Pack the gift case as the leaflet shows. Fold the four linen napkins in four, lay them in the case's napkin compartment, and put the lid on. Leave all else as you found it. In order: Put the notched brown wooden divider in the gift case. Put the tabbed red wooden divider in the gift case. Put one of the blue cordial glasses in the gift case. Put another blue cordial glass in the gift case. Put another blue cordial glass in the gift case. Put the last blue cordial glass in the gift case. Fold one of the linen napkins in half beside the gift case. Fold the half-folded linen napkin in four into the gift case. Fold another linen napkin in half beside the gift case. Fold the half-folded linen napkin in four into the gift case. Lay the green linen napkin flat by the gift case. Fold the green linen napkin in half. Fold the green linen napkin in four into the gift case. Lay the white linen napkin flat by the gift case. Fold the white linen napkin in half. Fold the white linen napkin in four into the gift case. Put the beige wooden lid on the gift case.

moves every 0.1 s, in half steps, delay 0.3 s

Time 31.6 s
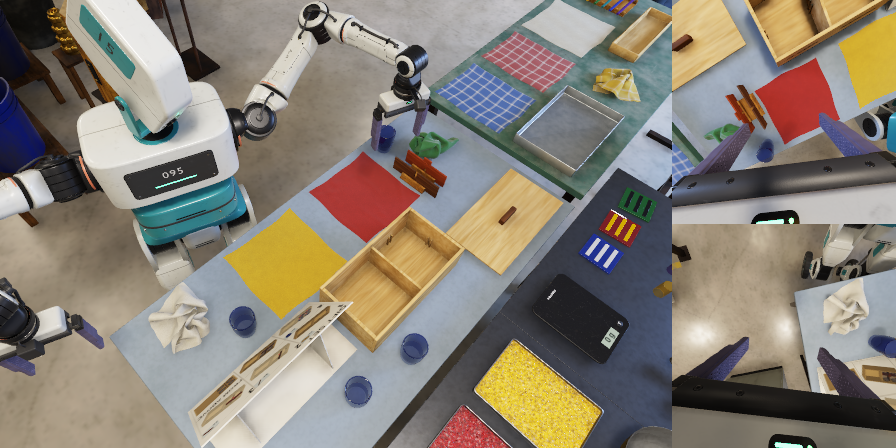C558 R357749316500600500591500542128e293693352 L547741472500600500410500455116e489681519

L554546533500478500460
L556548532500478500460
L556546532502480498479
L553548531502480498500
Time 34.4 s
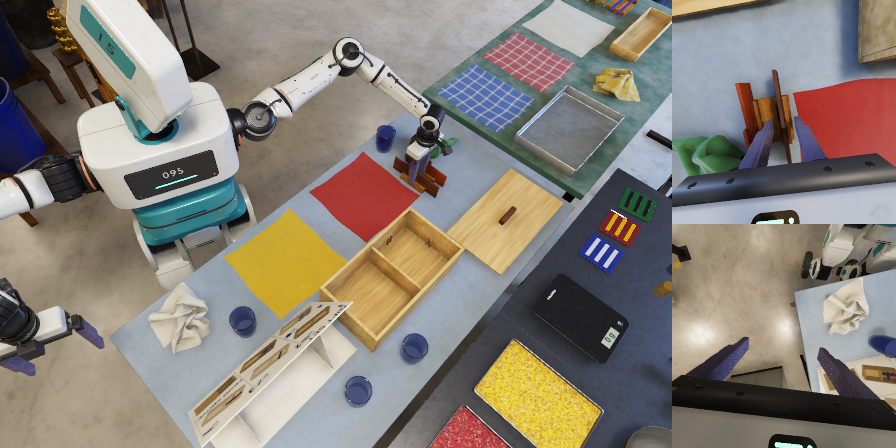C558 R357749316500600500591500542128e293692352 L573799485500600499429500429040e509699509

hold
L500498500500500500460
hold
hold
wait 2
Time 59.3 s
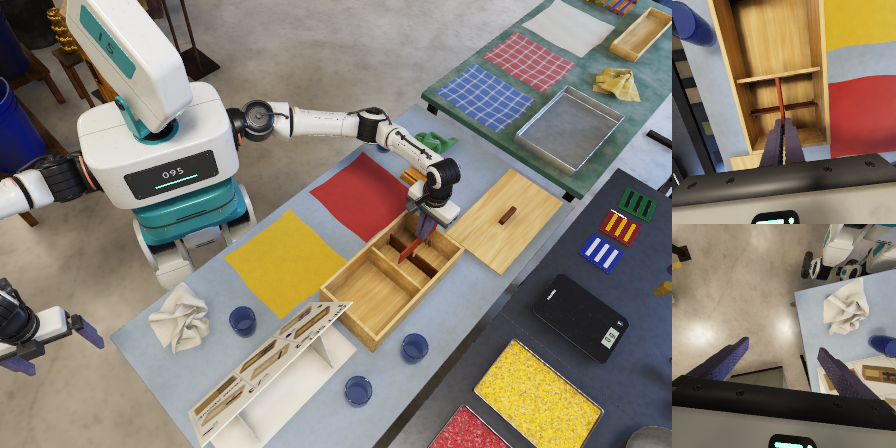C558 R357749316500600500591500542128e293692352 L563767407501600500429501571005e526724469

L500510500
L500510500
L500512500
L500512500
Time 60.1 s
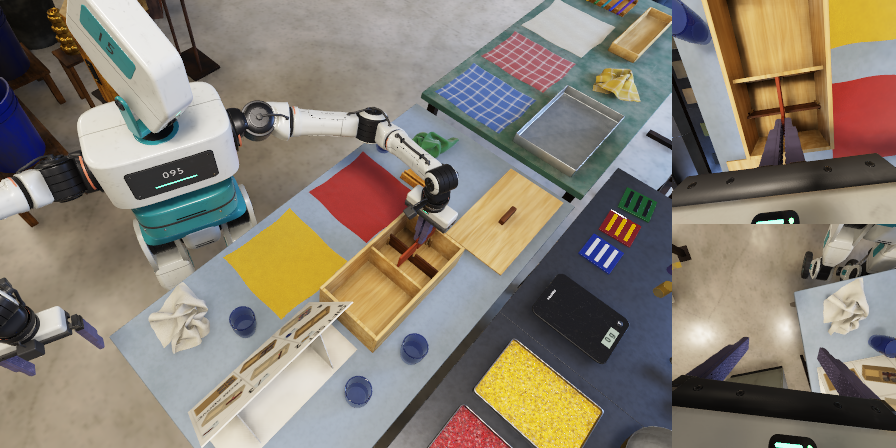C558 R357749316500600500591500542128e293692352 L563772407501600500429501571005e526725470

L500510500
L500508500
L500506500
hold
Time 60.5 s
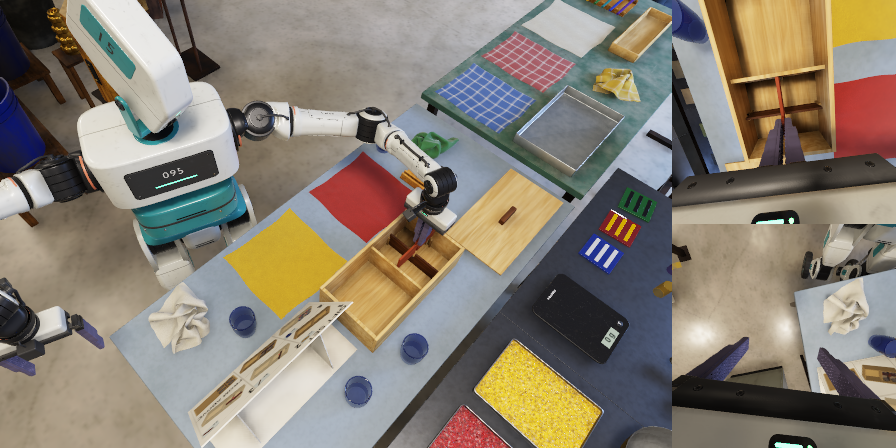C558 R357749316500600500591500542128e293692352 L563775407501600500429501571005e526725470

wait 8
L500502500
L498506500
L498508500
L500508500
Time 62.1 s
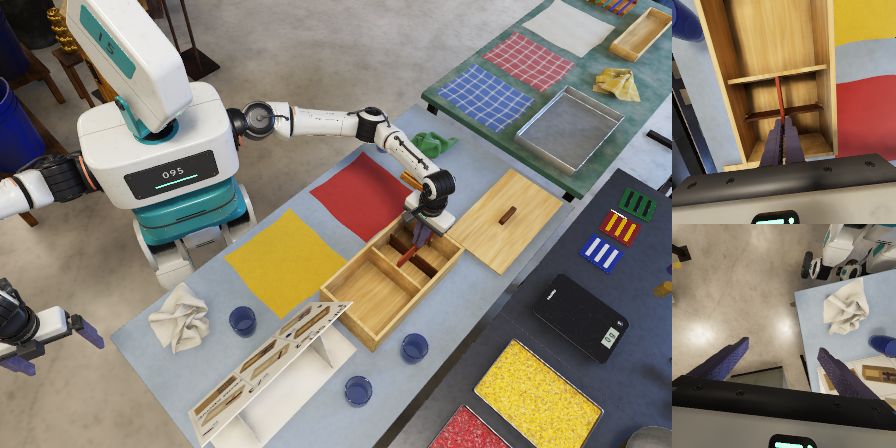C558 R357749316500600500591500542128e293692352 L562777407501600500429501571005e526726471

L500510500
L500510500
L500510500
L500510500
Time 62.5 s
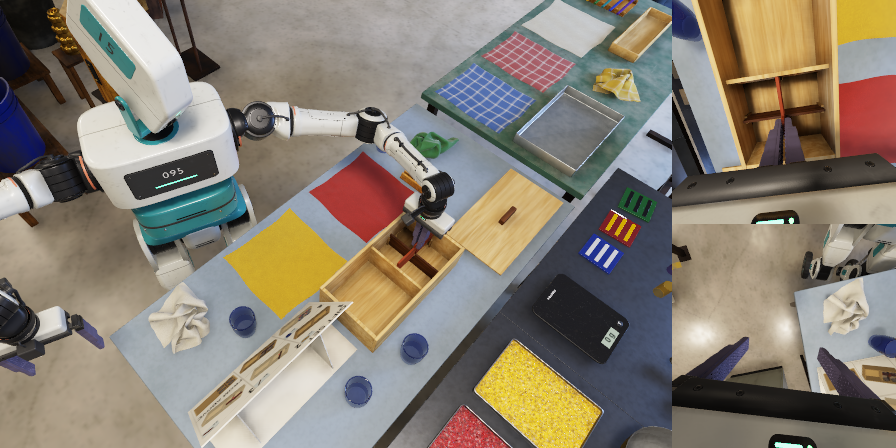C558 R357749316500600500591500542128e293692352 L562780407501600500429501571005e526726471

L500510500
L500510500
L500510500
L500510500
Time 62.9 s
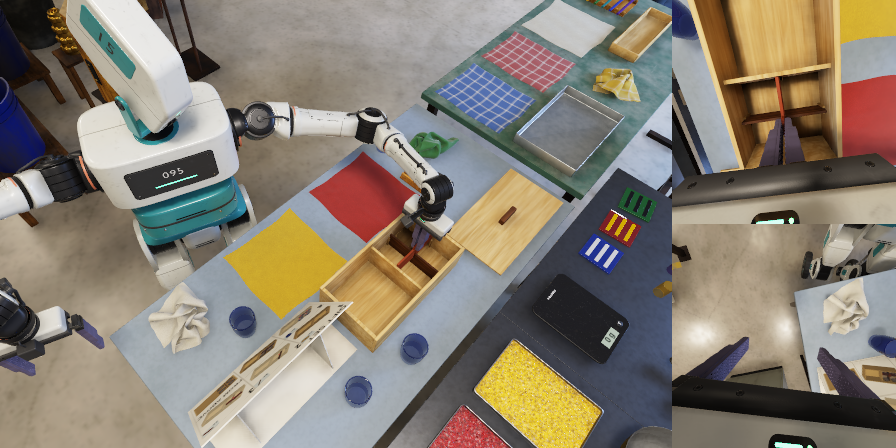C558 R357749316500600500591500542128e293692352 L562782407501600500429501571005e526727472

L500510500
L500512500
L500500500
hold
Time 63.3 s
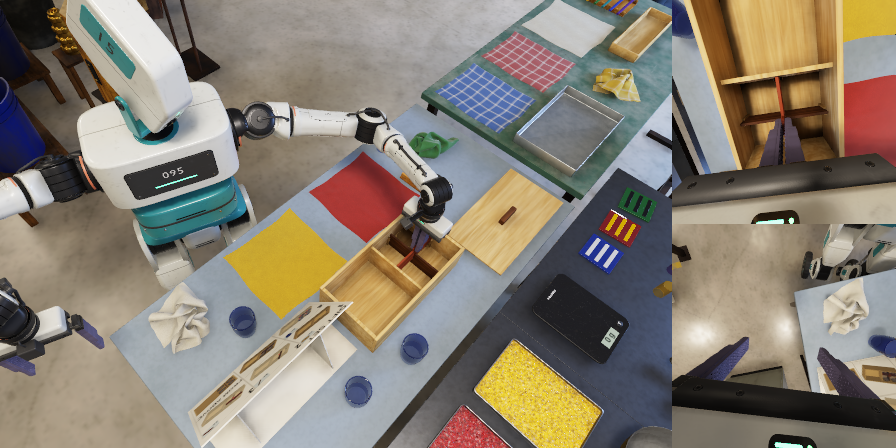C558 R357749316500600500591500542128e293692352 L562783407501600500429501571005e526727472

hold
hold
hold
hold
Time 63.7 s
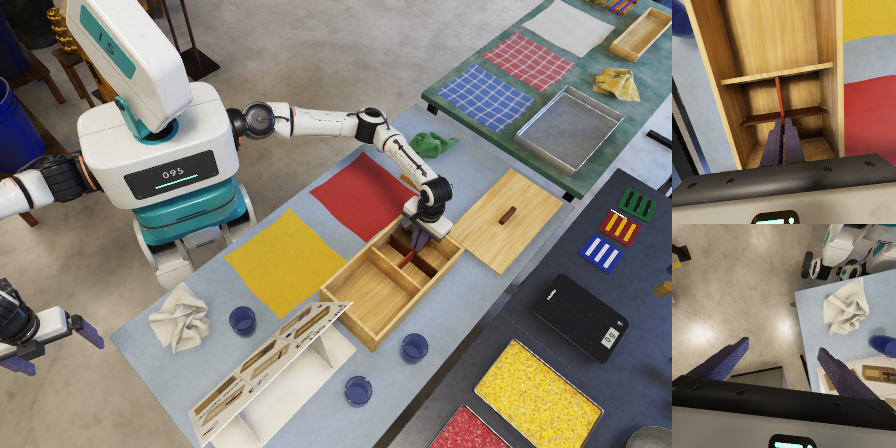C558 R358749316500600500591500542128e293692352 L563783407501600500429501571005e526727472

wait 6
L502500500
hold
L502502498
L500504498
L500508500
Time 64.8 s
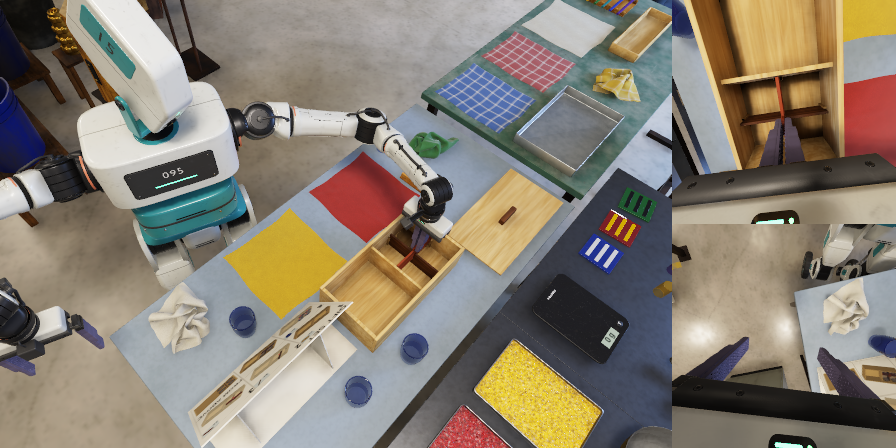C558 R357749316500600500591500542128e293692352 L563783407501600500429501571005e526727472

L500508500
L500508500
L500508500
L500508500
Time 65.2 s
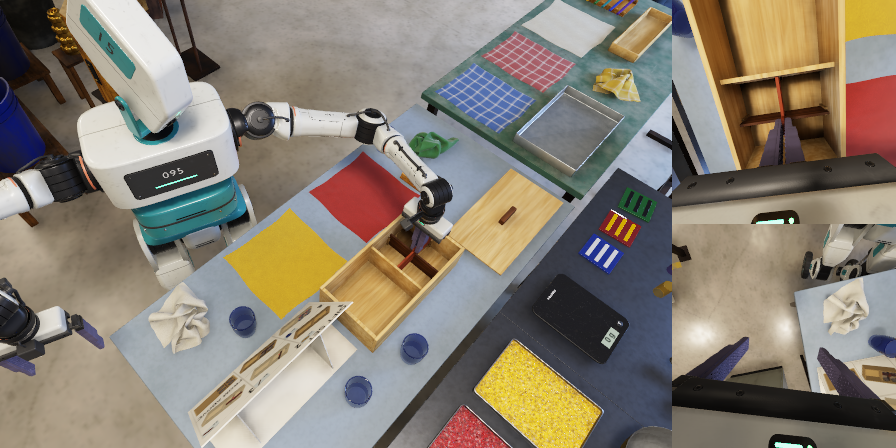C558 R357749316500600500591500542128e293692352 L563785407501600500429501571005e526727472

L502506500
L502508500
L500508500
L500508500
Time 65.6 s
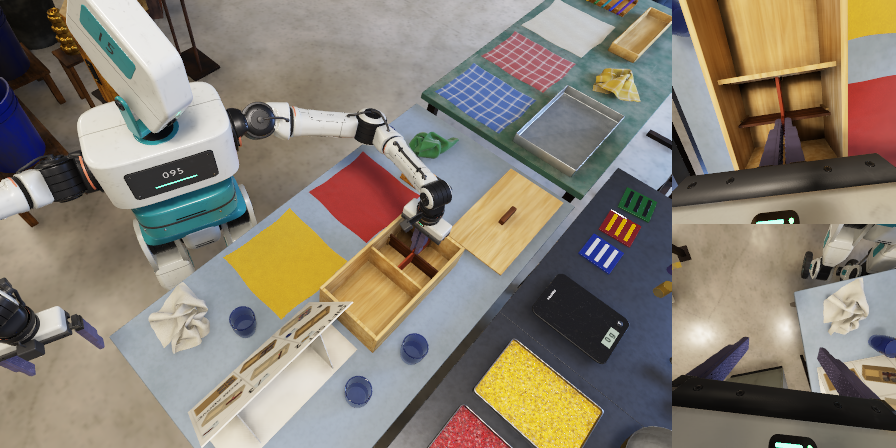C558 R357749316500600500591500542128e293692352 L563786407501600500429500571005e525728472

L500506500
L500506500
L500508500
L500508500
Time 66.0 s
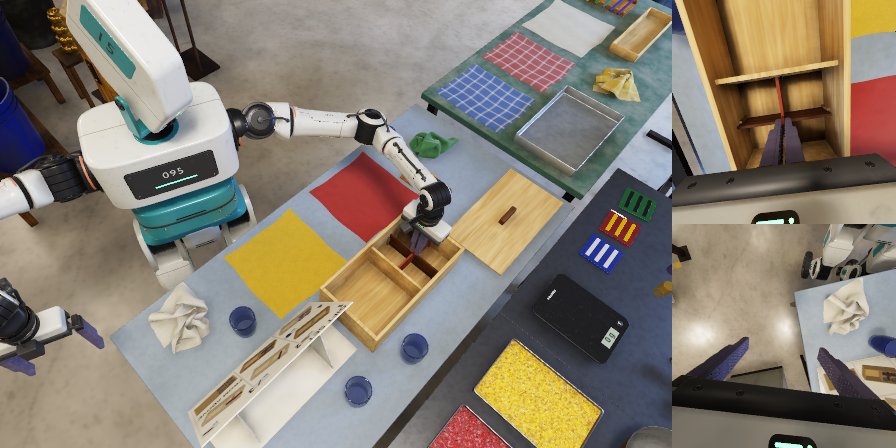C558 R357749316500600500591500542128e293692352 L563788407501600500429501571005e525728472

L500508500
L500506498
L500506498
L500506500
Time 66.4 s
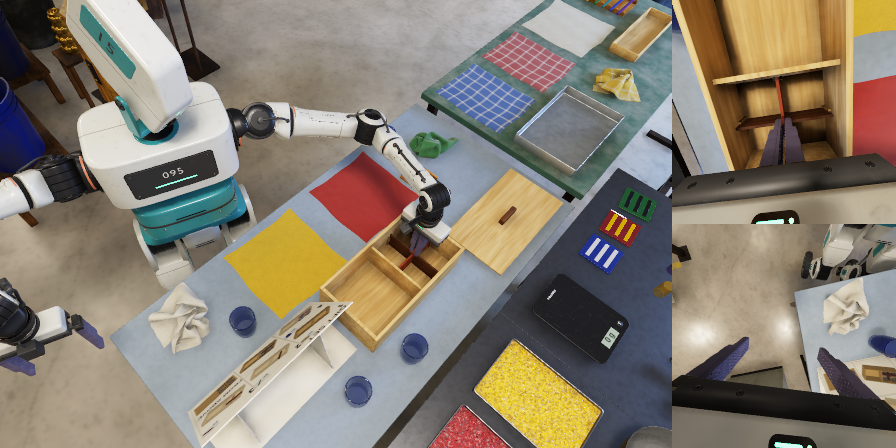C558 R357749316500600500591500542128e293692352 L563790407501600500429501571005e525728472

L500508500
hold
hold
L502502500
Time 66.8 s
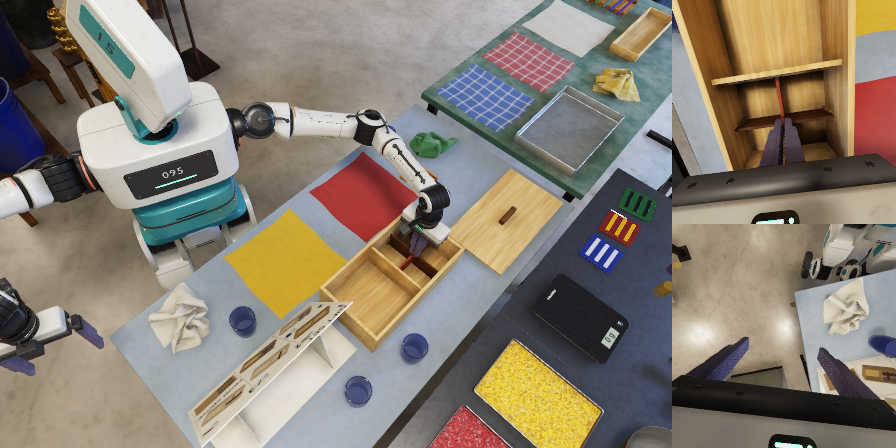C558 R357749316500600500591500542128e293692352 L563790407501600500429501570005e525729472

hold
hold
hold
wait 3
L500502500
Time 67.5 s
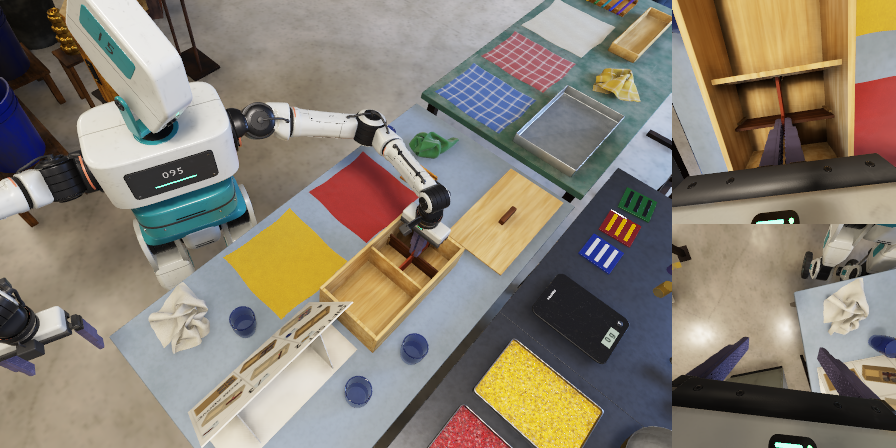C558 R357749316500600500591500542128e293692352 L563790407501600500429501571005e525729472

hold
hold
hold
L500502500500500500525
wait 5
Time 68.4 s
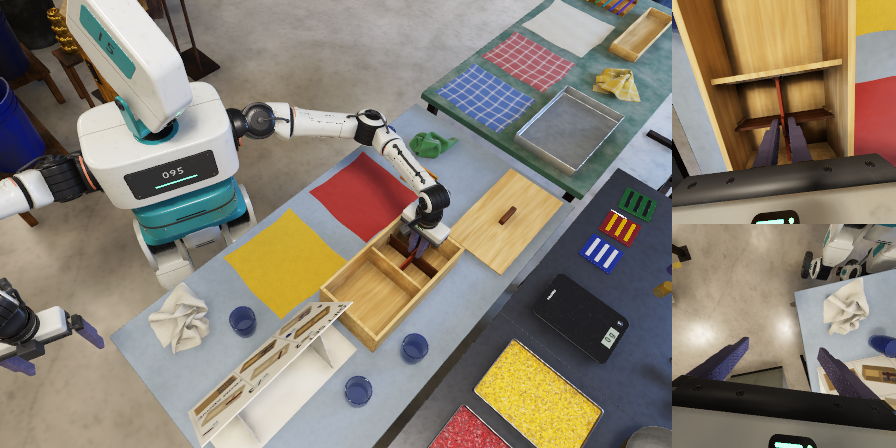C558 R357749316500600500591500542128e293692352 L563791407501600500429501571030e525729472

L500476500
L502454500
L502446500
L500452500
L500470500
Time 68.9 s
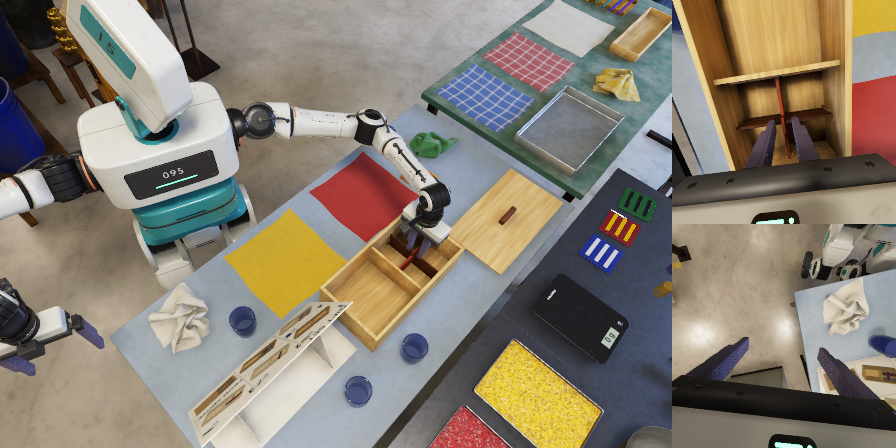C558 R357749316500600500591500542128e293692352 L563786407501600500429501571030e525728472

L500490500
hold
L500500500
L500494502500500502540
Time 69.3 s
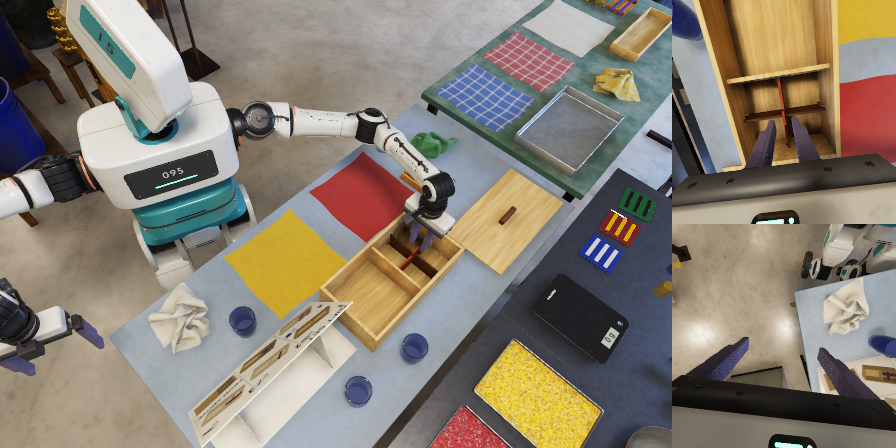C558 R357749316500600500591500542128e293692352 L563779407501600500429501571030e526726471

L499468508500496502540
L496444519500490502540
L494450543502488500540
L493474565502488500531
L492492579500488500500
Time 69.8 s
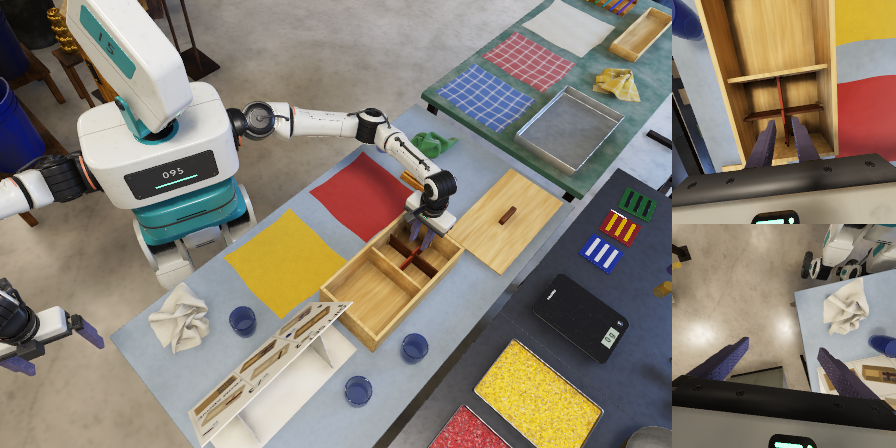C558 R358749316500600500591500542128e293692352 L563774408500600500428500569046e526725471

L491498583500488502500
L489498584500488502500
L489500584500488500500
L491500585500488500500
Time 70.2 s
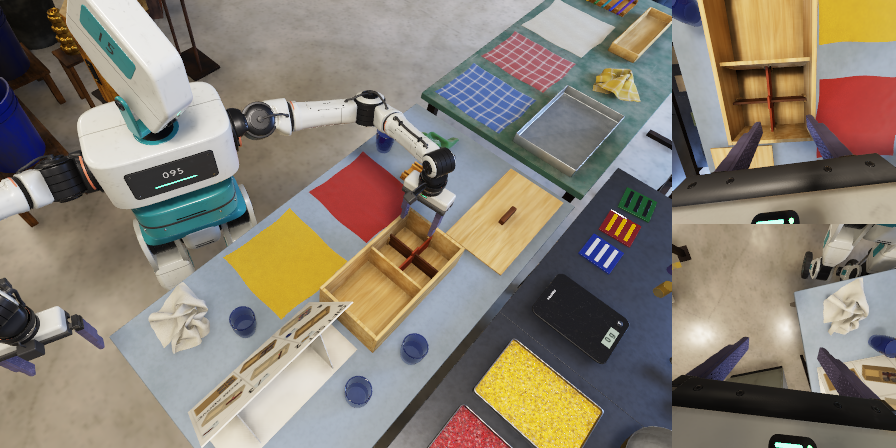C558 R358749316500600500591500542128e293692352 L561769422500600500421500562088e522713488

L491498585500488502500e453440555
L491498585500488502500
L491500583500488500500
L491500585500488500500
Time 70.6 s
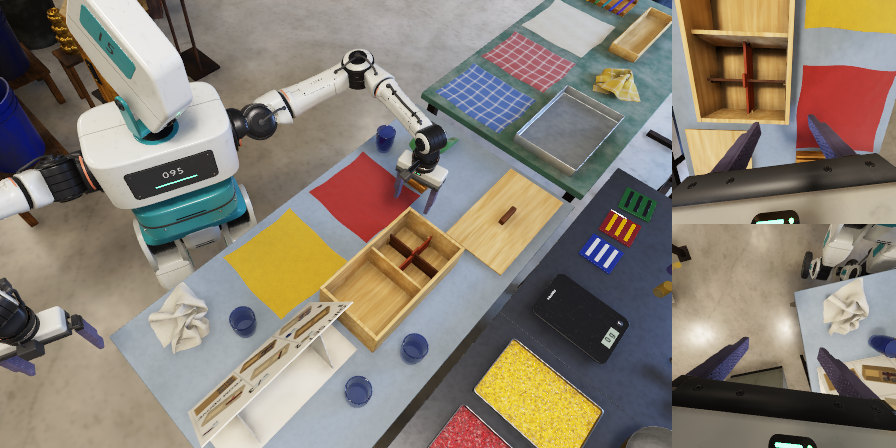C558 R357749316500600500591500542128e293692352 L559769441500600501416500554088e513695502

L491500585500488502500
L491500583500488502500
L491500583500488500500
L491498583500488500500
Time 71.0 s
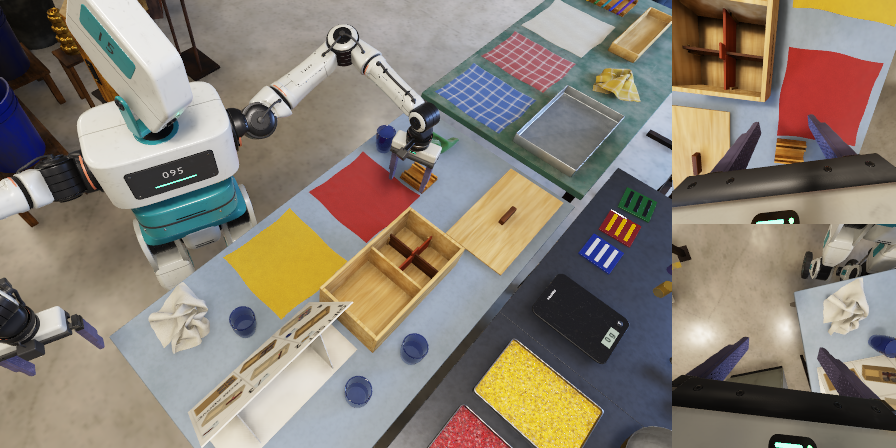C558 R357749316500600500591500542128e293692352 L557769459500600500411500546088e502687511

L489498586502488500500
L491500585502488500500
L491500585502488500500
L491500585500488500500
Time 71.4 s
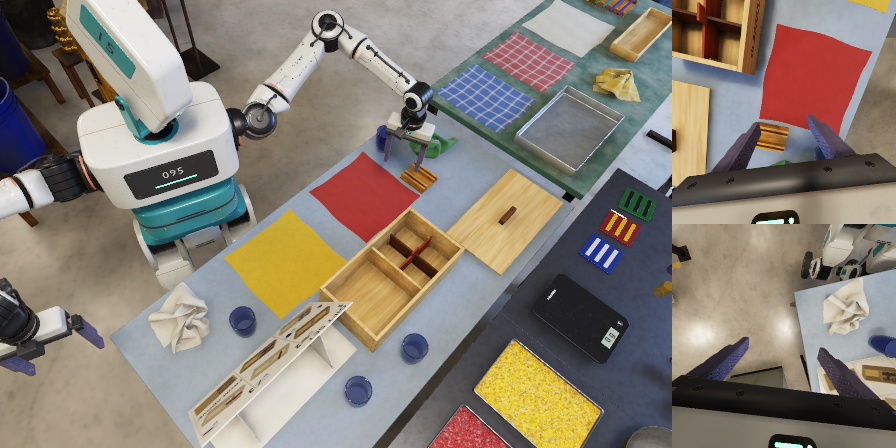C558 R357749316500600500591500542128e293692352 L554769478500600500408500538088e492684518

L491500583500488500500
L491500583502488502500
L491500585502488502500
L491498585500488500500
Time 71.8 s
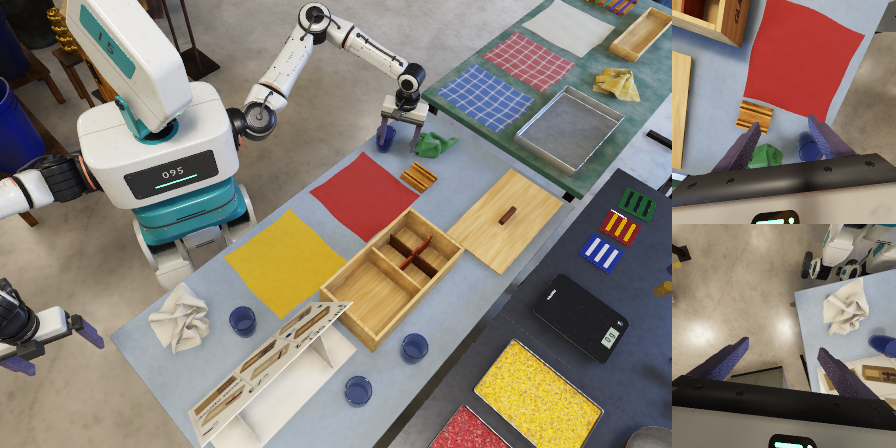C558 R357749316500600500591500542128e293692352 L552769497500600499404500529088e483683523

L490502581500488500500
L491514569502490500500
L495530553502492500500
L497544532
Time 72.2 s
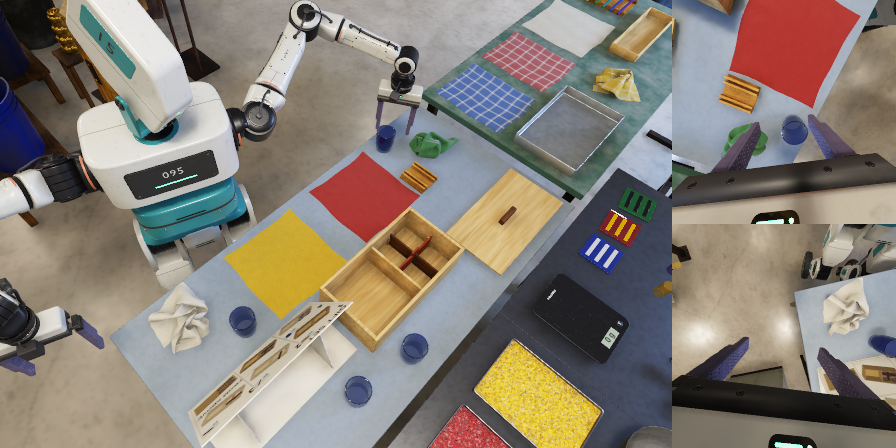C558 R357749316500600500591500542128e293692352 L550769515499600499402500520088e477685527

L499554512
L500546502
L500534500
L500518500
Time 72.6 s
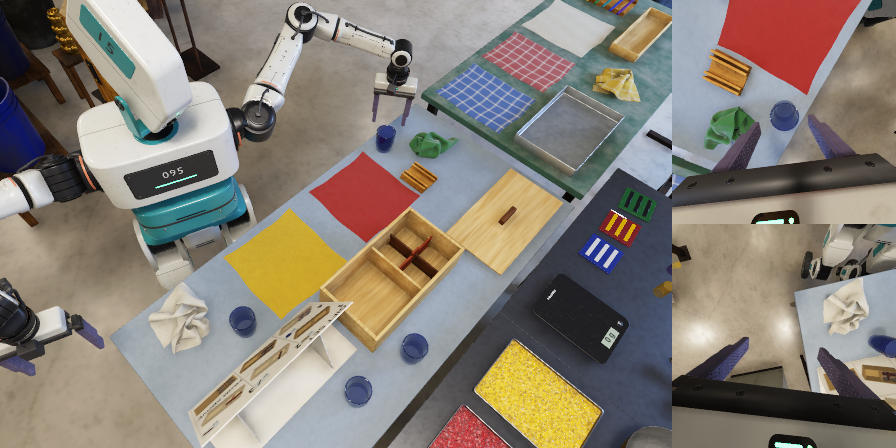C558 R357749316500600500591500542128e293692352 L548776525499600500401499516088e477689528

hold
hold
hold
hold
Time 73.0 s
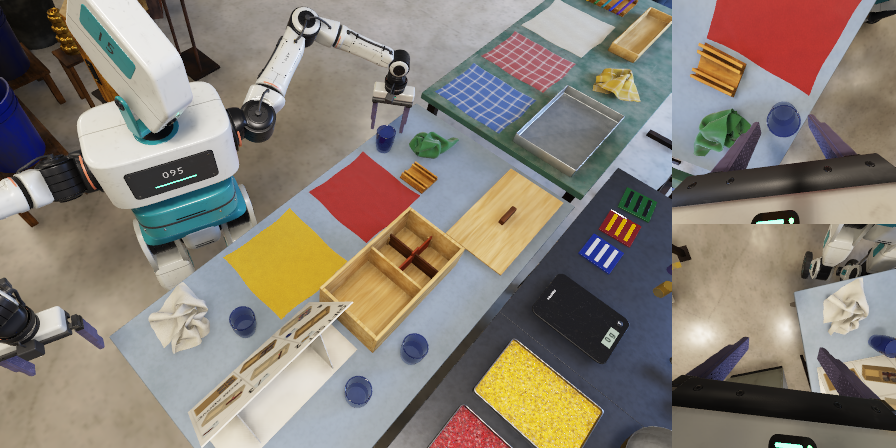C558 R357749316500600500591500542128e293692352 L549782525499600500401499516088e478691529

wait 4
L500512500
L500526500
L500532498
L500530498
L500530500500500498500
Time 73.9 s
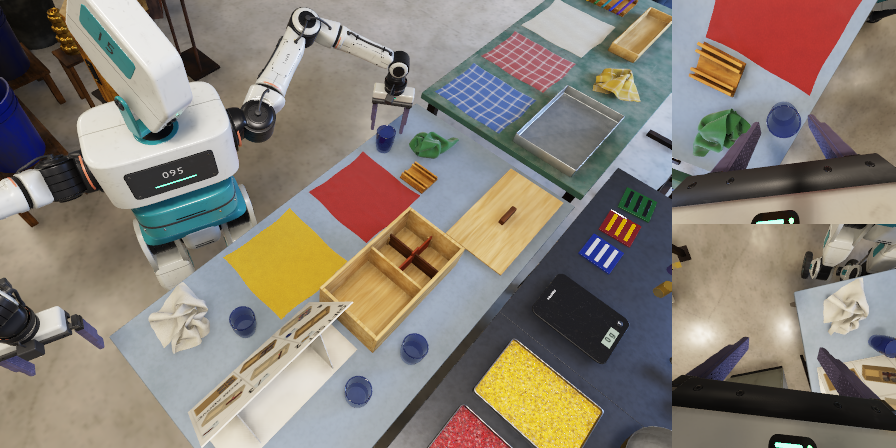C558 R357749316500600500591500542128e293692352 L549785525499600500401499516088e479692529

L500528500
L500518500
L500506500
hold
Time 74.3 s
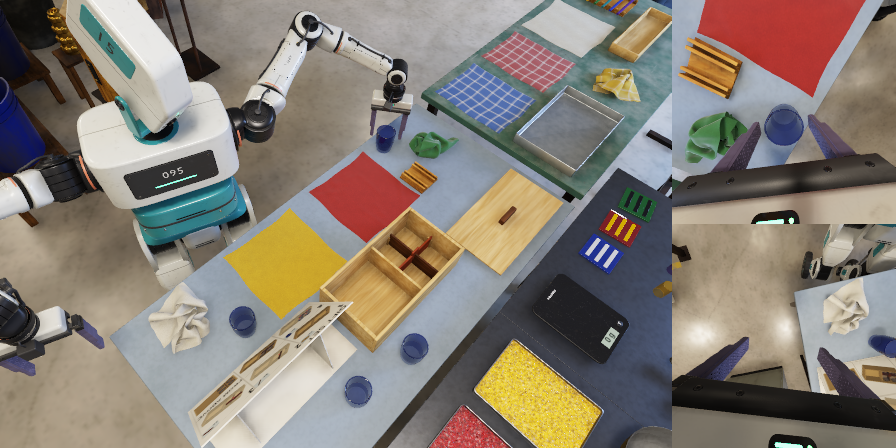C558 R357749316500600500591500542128e293692352 L548792525500600500401500516088e480694529

hold
L500500500500500500495
hold
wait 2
L500500500500500500495
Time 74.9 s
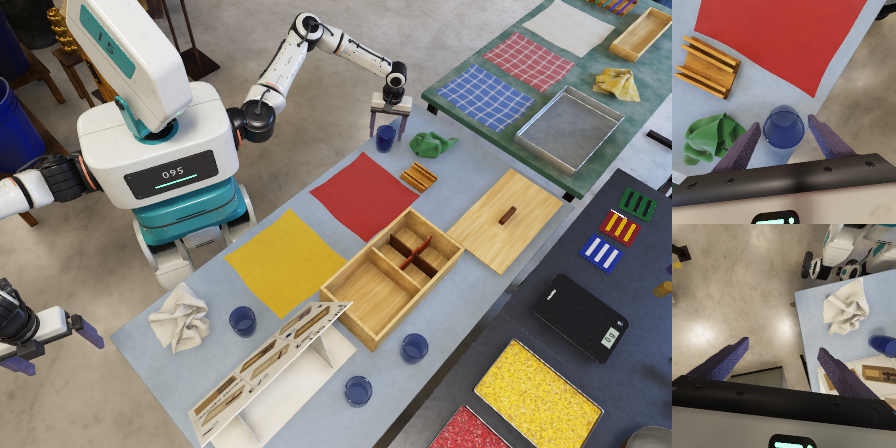C558 R357749316500600500591500542128e293692352 L548792525500600500401500516088e480695529

hold
L500500500500500500495
hold
L500500500500500500495
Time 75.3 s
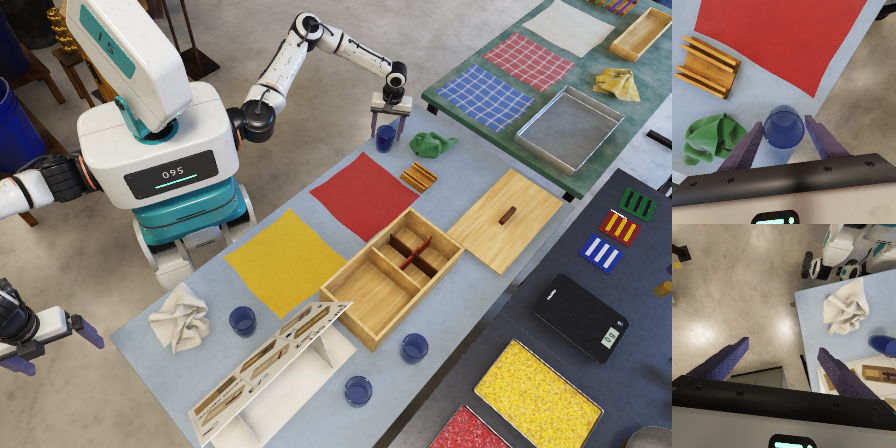C558 R357749316500600500591500542128e293692352 L548792525500600500401500516078e480695529

hold
L500500500500500500495
hold
L500500500500500500495
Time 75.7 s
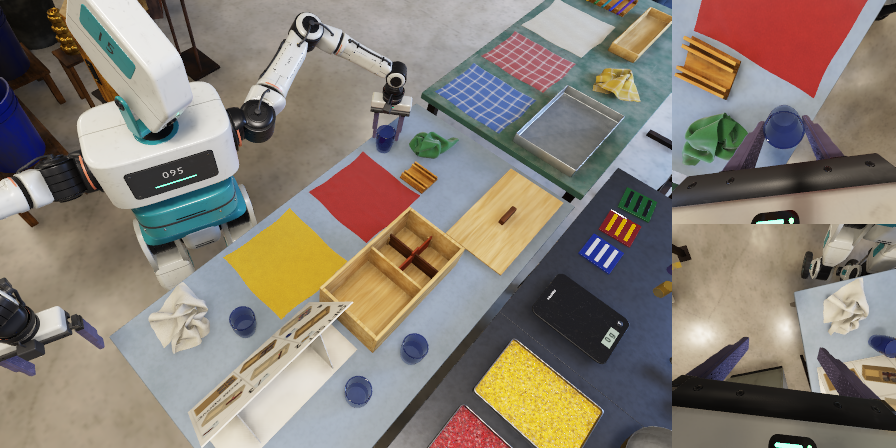C558 R357749316500600500591500542128e293692352 L549792525500600500401500516068e480695529

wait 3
L500484500
L500466500
L498448500e489470495
L498436500e489470495
